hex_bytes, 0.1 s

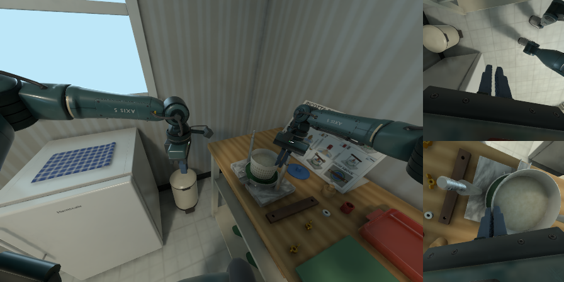R 275 399 420, -25 95 -16, -80 -12 58, 4. L -93 350 345, 0 100 1, -1 1 -100, 8. Base. Head 10 34. Camera 1393, 0 57 82, 100 0 0

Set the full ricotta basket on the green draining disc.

7F77F8831800800800FFF800800800800800800EB3800800800800800
